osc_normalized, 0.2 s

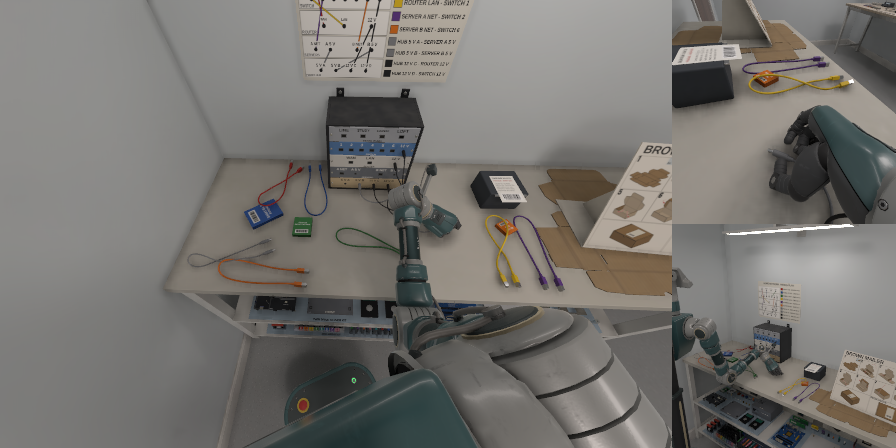R 409 -514 9, 28 -47 -84, -85 -53 1, 12, tips 18 28 107, 18 65 108, 7 44 74, -10 40 66, -22 39 59. Base. Camera 120 -32 633, 53 -21 -82, -37 -93 0

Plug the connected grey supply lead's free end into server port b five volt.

[0.009, -0.009, -0.049, 0.000, 0.000, 0.000, 0.75, 0.000, 0.000, 0.000, 0.000, 0.000, 0.000, 0.000, 0.000, 0.000, 0.000, 0.000, 0.000, 0.000, 0.000, 0.000, 0.000, 0.000, 0.000]
